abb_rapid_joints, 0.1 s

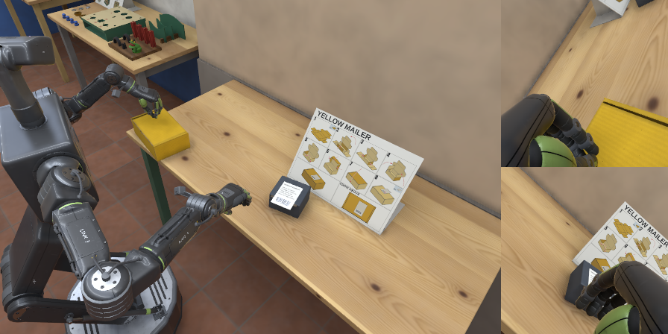R joints 49 87 -59 120 75 -29 11, 458 -314 960, 25 13 -96, 86 43 28, 29, tips 15 25 124, 21 69 126, 4 69 125, -12 69 122, -27 71 109. L joints 7 51 10 130 63 -85 4, 402 293 962, 9 -4 -100, -90 43 -9, 0, tips 15 -41 124, 21 -51 125, 4 -49 125, -13 -51 121, -27 -53 109. Torso joints 414. Base. Camera 153 -961 1808, 36 63 -69, 87 -50 0
T_ROB_R: MoveAbsJ [48.8,87.4,-58.5,119.7,75.2,-29.4,10.9], vmax, fine, tool0;
T_ROB_R: g_MoveTo 29.1;
T_ROB_R: Set_thumb [15.2,25.0,124.4];
T_ROB_R: Set_index [21.0,69.0,125.7];
T_ROB_R: Set_middle [4.0,69.2,125.3];
T_ROB_R: Set_ring [-12.2,69.5,121.7];
T_ROB_R: Set_little [-27.3,71.4,109.3];
T_ROB_L: MoveAbsJ [7.0,50.5,10.2,130.2,62.7,-84.8,4.2], vmax, fine, tool0;
T_ROB_L: g_MoveTo 0.0;
T_ROB_L: Set_thumb [14.6,-40.7,124.0];
T_ROB_L: Set_index [21.4,-50.7,125.5];
T_ROB_L: Set_middle [4.1,-49.2,124.7];
T_ROB_L: Set_ring [-12.6,-51.1,121.5];
T_ROB_L: Set_little [-27.2,-53.2,109.3];
Set_torso [413.5];
Set_base [0.0,0.0,0.0];

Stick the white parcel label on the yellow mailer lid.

T_ROB_R: MoveAbsJ [46.7,83.9,-59.3,110.7,87.9,-17.8,-6.6], vmax, fine, tool0;
T_ROB_R: g_MoveTo 29.0;
T_ROB_R: Set_thumb [15.3,24.7,124.4];
T_ROB_R: Set_index [21.0,69.2,125.7];
T_ROB_R: Set_middle [4.1,68.5,125.6];
T_ROB_R: Set_little [-27.4,71.4,109.3];
T_ROB_L: MoveAbsJ [6.8,50.5,10.2,130.3,62.4,-84.7,4.3], vmax, fine, tool0;
T_ROB_L: Set_thumb [15.0,-44.1,123.0];
T_ROB_L: Set_index [21.0,-48.0,124.5];
T_ROB_L: Set_middle [4.2,-48.3,124.0];
T_ROB_L: Set_ring [-12.6,-51.8,121.5];
T_ROB_L: Set_little [-27.2,-53.4,109.3];
Set_base [-0.1,0.1,0.0];
